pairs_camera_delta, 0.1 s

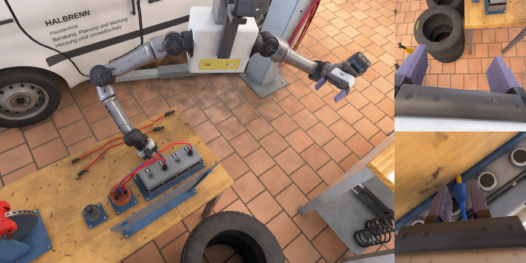R -209 137 1345, 62 61 49, 72 -69 -4, 31. L 571 -173 1119, -70 70 12, -49 -60 63, 94. Camera 1263, 11 -53 -84

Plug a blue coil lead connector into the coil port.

R: position x=+5 y=+6 z=+0 rotation rx=+0.0 ry=+0.0 rz=+0.1 | L: position x=+0 y=+0 z=+0
